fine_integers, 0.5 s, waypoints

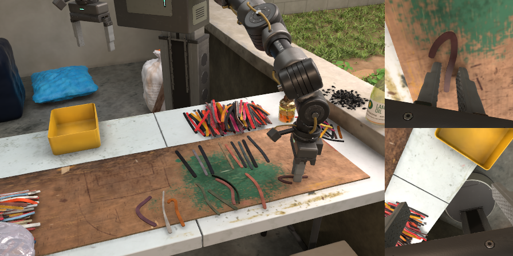R 521 78 315, 0 0 -100, 0 -100 0, 110. L 485 702 17, 2 -5 -100, -92 -39 0, 22. Camera 1252 832 616, -74 -44 -52, -49 87 -4
52112,7823,31472,31416,-1,5,11000,48470,70159,1739,25924,-17232,656,2163

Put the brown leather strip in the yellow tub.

52154,7864,31469,31413,-11,4,11000,48468,70163,1939,25918,-17238,651,0
